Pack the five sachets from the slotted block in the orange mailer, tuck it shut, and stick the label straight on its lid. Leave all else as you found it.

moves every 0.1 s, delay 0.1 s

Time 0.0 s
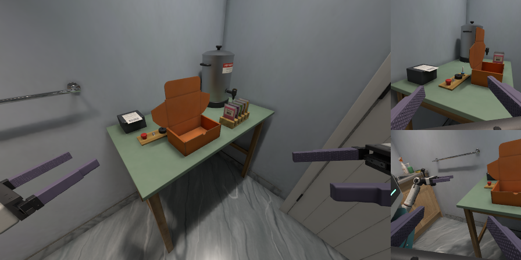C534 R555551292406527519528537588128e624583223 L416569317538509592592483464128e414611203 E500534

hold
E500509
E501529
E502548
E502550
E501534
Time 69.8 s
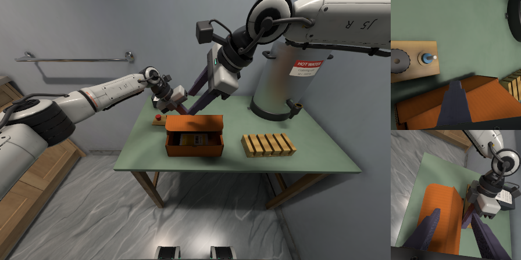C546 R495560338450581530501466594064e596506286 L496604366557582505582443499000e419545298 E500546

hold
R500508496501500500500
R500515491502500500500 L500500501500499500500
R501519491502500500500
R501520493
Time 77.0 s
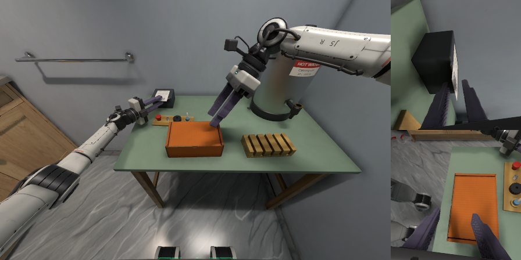C546 R512574334450585484500519598064e597519290 L450601410556508583500401510026e410580280 E500546

hold
hold
hold
hold
hold
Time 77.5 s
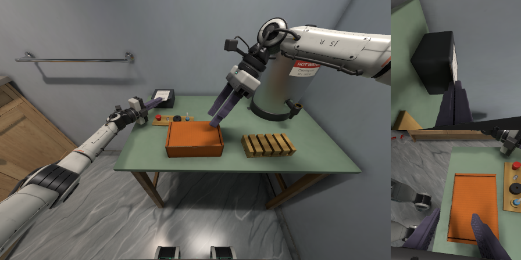C546 R512574334450585484500519598064e597519290 L450601410556508583500400510000e410580280 E500546

R497500504500506500500 L500495500
R494501508501514499468 L500489500
R492501511502520498500 L500479500
R490501514503524497500 L500476498500501500500
R489501516503528497500 L502477492501504501500
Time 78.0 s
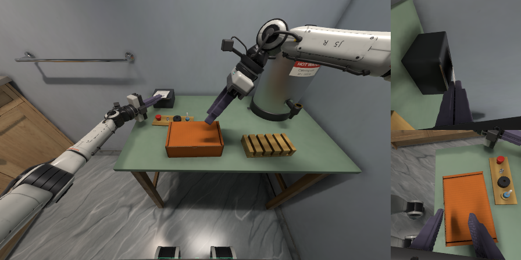C546 R510574338450586497523517596041e598517289 L450595410556508583500401510000e407579280 E500546

R489501516503529498500 L504481483502508501500
R489501516503530498500 L508487472504513500500
R489501516503530497500 L512493462505517500500
R490501516503530497500e473470500 L515498455505518498500
R491501515503530497500 L517500451504517497500
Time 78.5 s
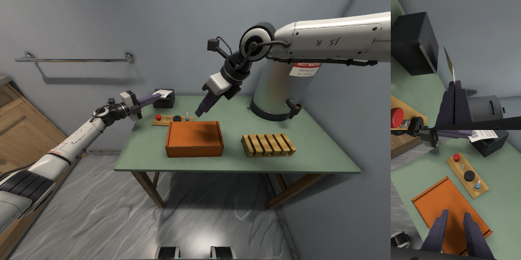C546 R503575347462588527571509570032e593506288 L454587395572505569503400504000e399578275 E500546

R492500515503530497500 L520499451503512497500
R491500514503530497500 L522497453501507497500
R492500513503529498500 L524495456
R493501512503526498500 L525494458499500499500
R495501510503522498500 L528495460498496500500
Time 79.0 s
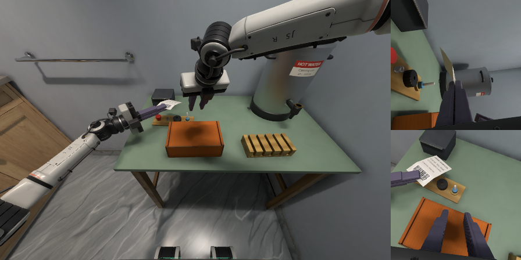C546 R498575355490588547598502518032e567493289 L468586367581500558499400502000e388583257 E500546

R496500507502517498500 L529496462497494500500
R498499503501509499500 L531497463497493501500
L532497465498491501500
L532497467498490500500e489478510
L530500469498489501500e501488516
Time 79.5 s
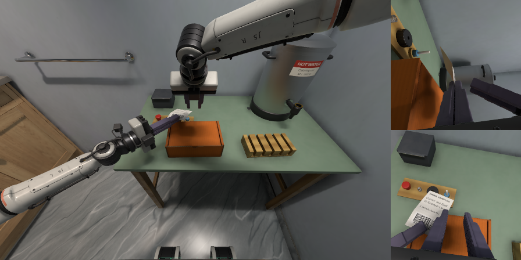C546 R497575357499587550600500502032e560492289 L483584349572504569499400506000e379576252 E500546

L529505472498488502500
L528505474498488502500
L524504479498490501500
L518504485498491501500
L510502492
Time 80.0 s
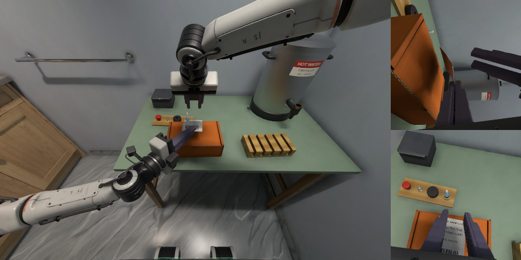C546 R497575357499587550600500502032e560492289 L498586335554509583500401510000e389582260 E500546

hold
hold
hold
hold
L499500501
hold
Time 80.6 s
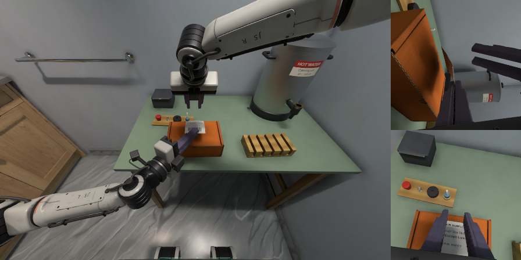C546 R497575357499587550600500502032e560492289 L499587334554509584500401511000e390583260 E500546

hold
hold
R500509500 L499504500500499500500
R500519500 L499509500
R500527500e493508505 L500513500500499500500
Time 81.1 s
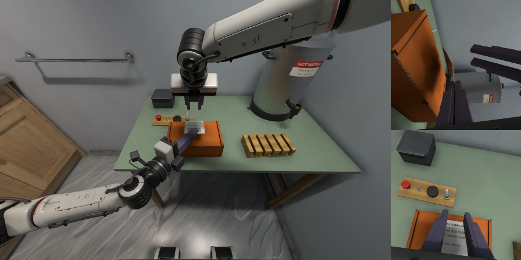C546 R497579357499587550600500502032e559493290 L499588334553509584500401511000e390584259 E500546

R499531500 L500514500
R500531500 L500513500500499500500
R500529500 L501510500
R500524500e499515508 L501506500
R500519500e503516508 L500502500500500500513
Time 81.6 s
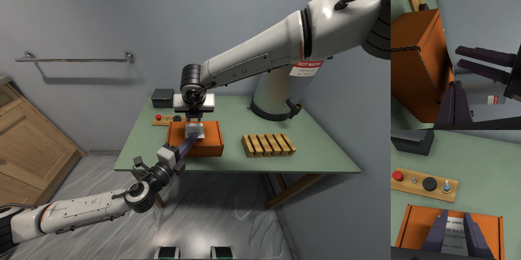C546 R497595357499587550600500502032e556500293 L499594334552509585500401510000e392587257 E500546

R500513500e503512506
R500508500
R500504500
hold
L500500500
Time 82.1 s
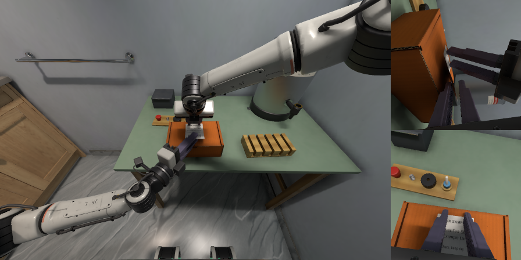C546 R497599357499586550600500502032e557504295 L499595334552509585500401510013e391587257 E500546

hold
hold
hold
L500500496
R500503500 L499500491
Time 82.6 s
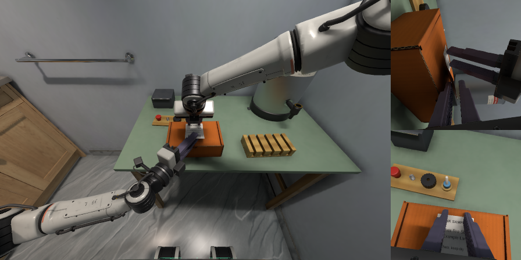C546 R497599357499586550600500502032e557504295 L499594333552509585500401510013e391587257 E500546

R500496500 L499500487e497500496
R500489498 L498498484e495499495
R500489487 L493496485
R501497476 L486495487
R501508483 L478494492
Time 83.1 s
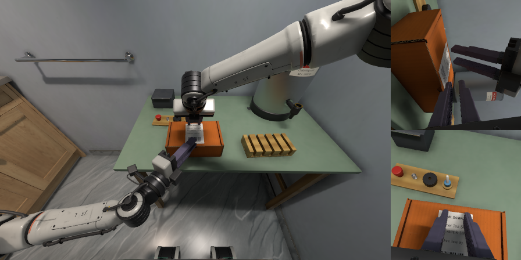C546 R497595353499587550600500502032e558501294 L496593326552509585500401511013e389587254 E500546

R500515495 L473493495
R499512499 L471492496
R500503500 L470492496
R500496499 L470492497
R500489496 L472492497
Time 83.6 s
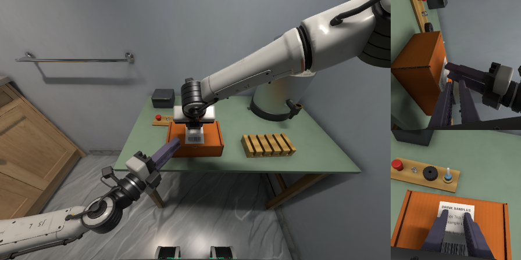C546 R497599351499586550600500502032e558501294 L481589323552509585500401511013e376576245 E500546

R500489486 L477493497
R501498477e500488493 L483495498
R501508483 L490498499
R500515494
R500511500
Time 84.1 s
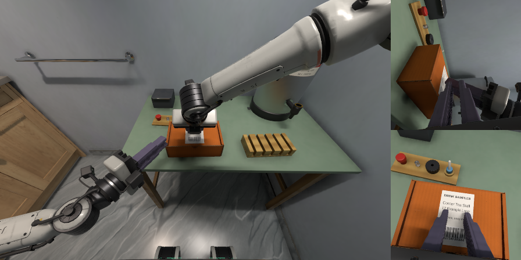C546 R498599343499587550600500502032e558498292 L471586322552509585500401511013e368564238 E500546

R500503500
R500496499
R500489497
R501489487
R501498477
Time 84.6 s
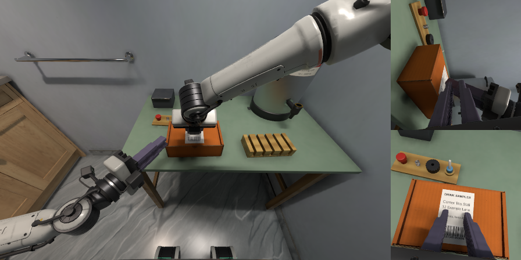C546 R497596342499587550600500502032e558496291 L471586322552509585500401511013e368564238 E500546

R501509483
R500514494
R500511500 L500500501
R500504500
R500504500
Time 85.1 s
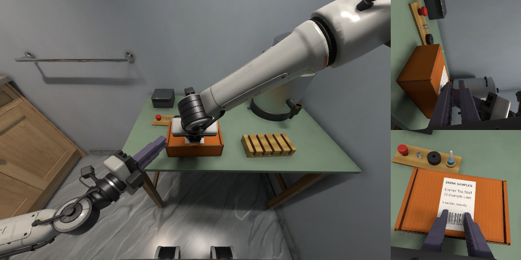C546 R498599336499586550600500502032e558496291 L471586322552509585500401510013e368564238 E500546

hold
R500503500 L499500501
R501496499e501495497 L494498502
R503487498500500500540e505490494 L488496504
R507476496500500500540e512484491 L482494505
R512469493500500500540e519481487 L478493507500500500540
R518464489500500500540e527479482 L475492508500500500540
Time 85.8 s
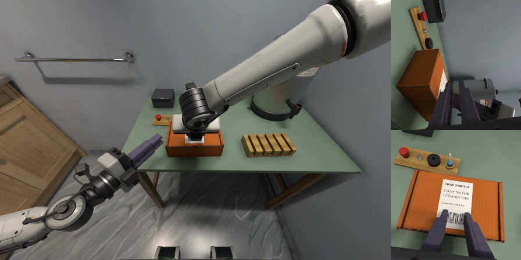C546 R500592335499587550600500502053e563490287 L465584324552509585500401511013e365556235 E500546

R523462486500500500526e532478479 L473491508500500500540
R525463485e533480477 L474491508500500500540
R524467485e531484477 L477493507500500500540
R520473488e526489480 L481494507500499500540
R515479491 L485496505500499500537
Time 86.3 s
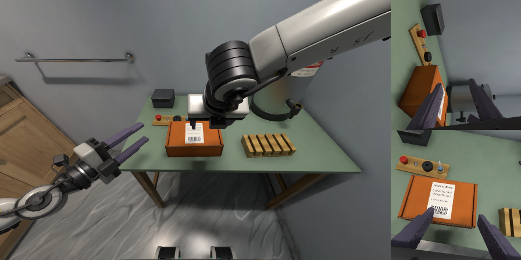C546 R512572327498586551600501502090e580480275 L452580328552509585500401511053e361543230 E500546

R509489495499500499500 L491497503
hold
hold
hold
R500500500
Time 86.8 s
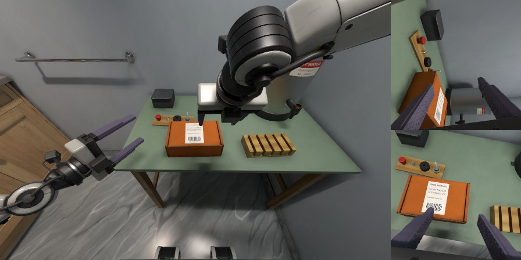C546 R515568325499587550600500502090e582479273 L449579329551509585500401511090e361541229 E500546

hold
hold
hold
hold
hold
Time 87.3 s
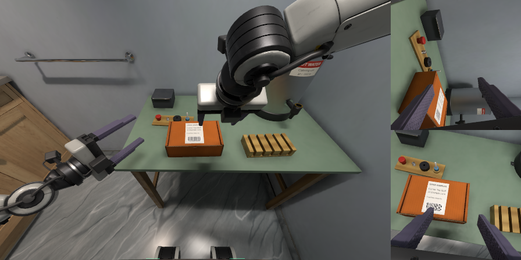C546 R515568325499587550600500502090e582479273 L449579329551509585499401511090e361541229 E500546

hold
hold
hold
hold
hold
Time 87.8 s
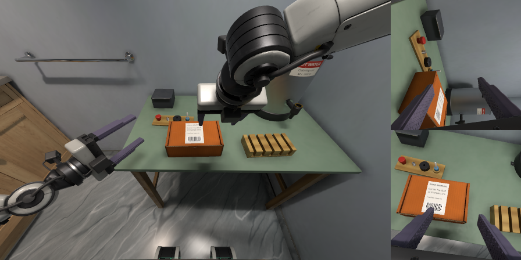C546 R515568325499587550600500502090e582479273 L449579329551509585499401511090e361541229 E500546

done
